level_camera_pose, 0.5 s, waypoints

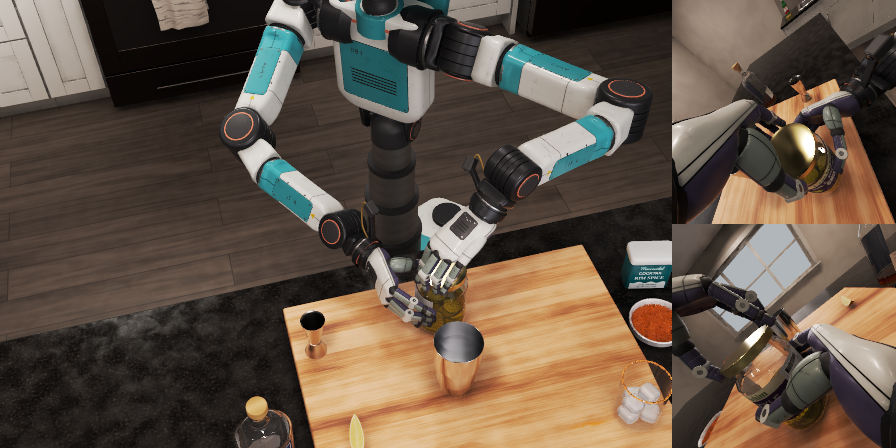R 113 1266 970, 96 17 -21, -21 -1 -98, 92, tips 17 -6 122, 21 101 120, 4 99 123, -13 100 119, -28 97 101. L 127 1198 967, -7 100 1, 81 5 58, 83, tips 13 2 123, 24 -97 121, 5 -96 123, -12 -87 119, -28 -88 105. Camera 1380, -4 74 67, 100 5 0
R528816493596517479479499402092t500500500i500500500m500500500r500500500l500500500 L532800492493600501581505558083t500500500i500500500m500500500r500500500l500500500

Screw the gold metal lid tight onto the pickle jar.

R515813496597518482482500402093t497488495i501512494m500514496r500514495l500511493 L533786496491599491581513557093t501508499i498493497m499489500r500484501l500486493
